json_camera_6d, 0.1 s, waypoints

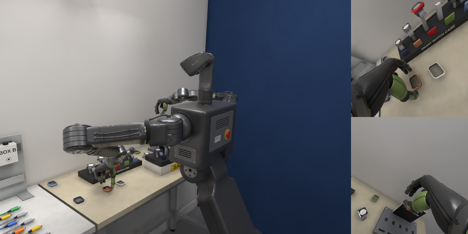R -104 -24 1688, -33 84 43, -73 -51 45, 16, tips 15 31 125, 24 62 125, 6 62 125, -10 40 66, -22 39 59. L -333 324 1272, -3 97 23, 78 17 -60, 60, tips 15 -9 124, 24 -84 125, 6 -84 125, -10 -41 66, -21 -39 59. Base. Camera 657, 3 -97 -23
{"right": {"position": [-0.104, -0.024, 1.688], "rotation": [-0.603, 0.165, -0.780, -0.728, -0.513, 0.454], "gripper": 0.016, "thumb": [0.015, 0.031, 0.125], "index": [0.024, 0.062, 0.125], "middle": [0.006, 0.062, 0.125], "ring": [-0.010, 0.040, 0.066], "little": [-0.022, 0.039, 0.059]}, "left": {"position": [-0.333, 0.324, 1.272], "rotation": [0.622, -0.162, 0.766, 0.782, 0.167, -0.600], "gripper": 0.060, "thumb": [0.015, -0.009, 0.124], "index": [0.024, -0.084, 0.125], "middle": [0.006, -0.084, 0.125], "ring": [-0.010, -0.041, 0.066], "little": [-0.021, -0.039, 0.059]}, "base": [0.000, 0.000, 0.000]}

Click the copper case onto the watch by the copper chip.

{"right": {"position": [-0.103, -0.024, 1.689], "rotation": [-0.603, 0.165, -0.780, -0.728, -0.513, 0.454], "gripper": 0.016, "thumb": [0.015, 0.031, 0.125], "index": [0.025, 0.062, 0.125], "middle": [0.006, 0.062, 0.125], "ring": [-0.010, 0.040, 0.066], "little": [-0.021, 0.039, 0.060]}, "left": {"position": [-0.336, 0.345, 1.277], "rotation": [0.622, -0.162, 0.766, 0.782, 0.167, -0.600], "gripper": 0.060, "thumb": [0.015, -0.009, 0.124], "index": [0.024, -0.084, 0.125], "middle": [0.006, -0.084, 0.126], "ring": [-0.010, -0.041, 0.065], "little": [-0.022, -0.039, 0.058]}, "base": [0.000, 0.001, 0.000]}
